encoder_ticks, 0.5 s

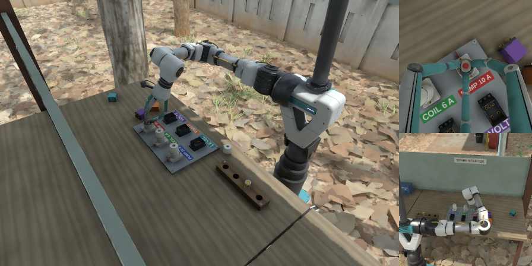R joints 110 87 -83 112 -106 91 -5, 537 -483 71, 37 -24 -90, -84 -49 -22, 20, tips 0 -18 199, 16 9 200, -11 7 198. Torso joints 206. Base. Camera 897 378 775, -46 -60 -65, -80 60 1
3303,3043,1105,3327,842,3078,1990,20,0,-18,199,16,9,200,-11,7,198,206,0,0,2048

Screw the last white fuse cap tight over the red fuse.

3331,3008,1147,3358,912,3177,1952,45,0,-28,199,25,15,199,-24,14,199,206,0,0,2048
